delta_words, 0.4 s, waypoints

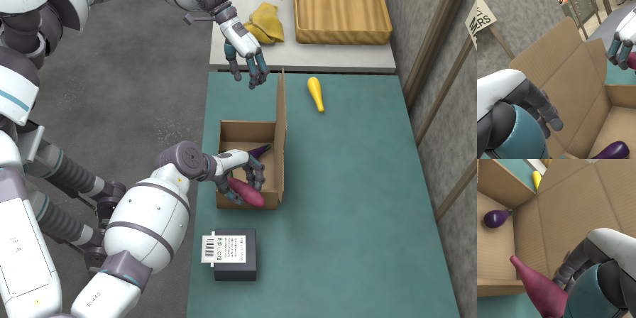R 23 1002 622, 40 89 -22, 64 -10 76, 36, tips 22 28 153, 30 84 155, 6 84 155. L 23 918 946, 10 97 -20, -73 21 65, 40, tips 21 -28 153, 30 -88 155, 6 -88 154. Base. Camera 1168, 0 81 58, 100 0 0

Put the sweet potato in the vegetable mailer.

R right 26 down 15 away 133 tipaway 3 cw 9 tipright 3 close 15t501516497i500490498m500495499 L up 1 tipaway 0 open 1t500501500i500500500m500500500 B500500500
